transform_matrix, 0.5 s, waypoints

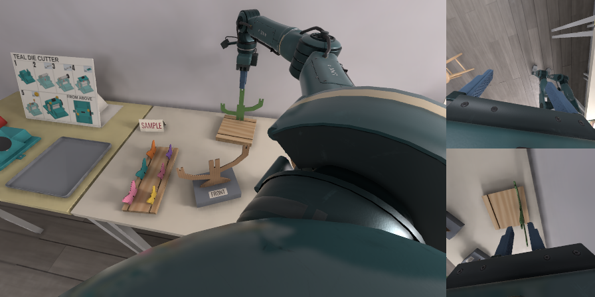R 454 -645 211, 0 1 -100, 43 -90 -1, 30. L 368 475 393, 0 0 -100, 0 -100 0, 110. Base. Head -51 47. Camera 80 -62 558, 43 -53 -73, -77 -63 0
right matrix: 0.902 0.432 0.002 0.454 0.432 -0.902 0.010 -0.645 0.006 -0.008 -1.000 0.211; gripper: 0.030
left matrix: 1.000 0.001 0.001 0.368 0.001 -1.000 0.000 0.475 0.001 0.000 -1.000 0.393; gripper: 0.110
base: 0.000 0.000 0.000
head: -0.883 0.820

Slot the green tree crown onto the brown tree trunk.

right matrix: 0.909 0.418 0.002 0.455 0.418 -0.909 0.003 -0.646 0.003 -0.002 -1.000 0.165
head: -0.882 0.820
